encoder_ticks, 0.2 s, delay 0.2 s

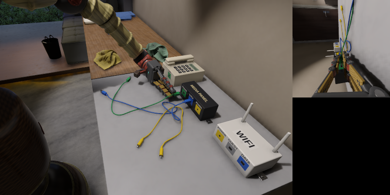R joints 2 56 32 54 -77 90 52, 678 -288 752, -21 -97 -15, 3 15 -99, 10. Torso joints 69. Camera 227 -643 1175, 51 58 -63, 76 -65 1
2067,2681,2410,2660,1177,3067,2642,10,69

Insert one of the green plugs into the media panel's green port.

2070,2700,2397,2642,1169,3069,2616,6,69
